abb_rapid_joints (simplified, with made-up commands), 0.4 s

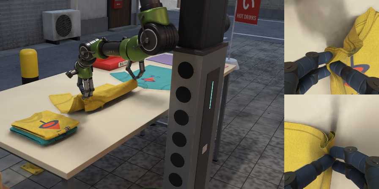R joints 1 -31 110 18 -42 157, 319 -197 92, 0 5 -100, -97 -23 -1, 0, tips 0 -5 142, 12 6 144, -12 6 144. L joints -7 -29 110 12 -41 166, 328 166 92, 0 -5 -100, 96 -28 2, 0, tips 0 6 143, 12 -7 145, -12 -7 145. Torso joints 812. Base. Camera -601 1137 603, 51 -78 -35, -83 -56 4
T_ROB_R: MoveAbsJ [1.4,-30.8,110.5,17.8,-41.7,156.9], v10, fine, tool0;
T_ROB_R: g_MoveTo 0.0;
T_ROB_R: Set_thumb [0.0,-5.4,141.7];
T_ROB_R: Set_index [11.5,6.0,143.6];
T_ROB_R: Set_middle [-11.5,6.4,144.0];
T_ROB_L: MoveAbsJ [-7.4,-29.2,109.7,12.1,-40.6,165.9], v10, fine, tool0;
T_ROB_L: g_MoveTo 0.0;
T_ROB_L: Set_thumb [0.0,5.9,142.5];
T_ROB_L: Set_index [11.5,-6.8,144.6];
T_ROB_L: Set_middle [-11.5,-6.6,144.9];
Set_torso [811.8];
Set_base [0.0,0.0,0.0];

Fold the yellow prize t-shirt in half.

T_ROB_R: MoveAbsJ [1.4,-31.2,110.2,18.0,-41.0,156.7], v20, fine, tool0;
T_ROB_R: Set_thumb [0.0,7.9,134.3];
T_ROB_R: Set_index [11.5,-4.3,138.9];
T_ROB_R: Set_middle [-11.5,-3.8,139.3];
T_ROB_L: MoveAbsJ [-7.7,-29.6,109.4,11.7,-40.0,166.5], v20, fine, tool0;
T_ROB_L: Set_thumb [0.0,-8.7,135.2];
T_ROB_L: Set_index [11.5,6.2,138.5];
T_ROB_L: Set_middle [-11.5,6.4,138.8];
